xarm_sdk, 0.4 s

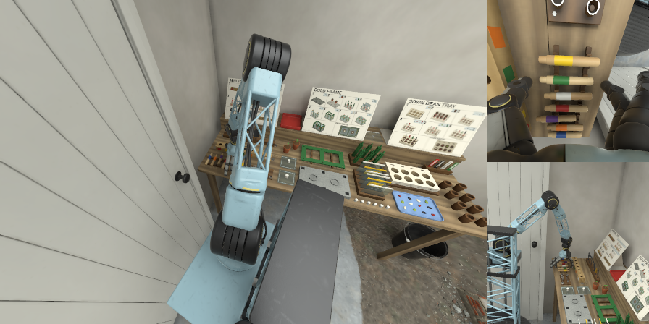R 348 -489 43, 0 3 -100, -20 98 2, 131, tips 0 -80 176, 30 122 159, 0 74 178, -30 122 159. Base. Head -63 49. Camera -25 134 873, 30 -59 -75, -89 -45 0
arm.set_servo_cartesian([347.8, -489.3, 42.7, 178.6, 0.2, -168.6])
arm.set_gripper_position(729)
arm.move_thumb(0.0, -79.5, 176.1)
arm.move_index(30.3, 122.2, 158.7)
arm.move_middle(0.0, 74.4, 178.3)
arm.move_ring(-30.3, 122.2, 158.8)
base.move(0.0, 0.0, 0.0)
head.move(-63.0, 48.8)

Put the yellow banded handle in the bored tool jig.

arm.set_servo_cartesian([347.8, -489.2, 54.1, 178.5, 0.2, -168.6])
arm.set_gripper_position(718)
arm.move_thumb(0.0, -77.7, 176.3)
arm.move_index(30.3, 123.6, 157.5)
arm.move_middle(0.0, 74.8, 178.3)
arm.move_ring(-30.3, 123.6, 157.5)
head.move(-62.9, 48.8)
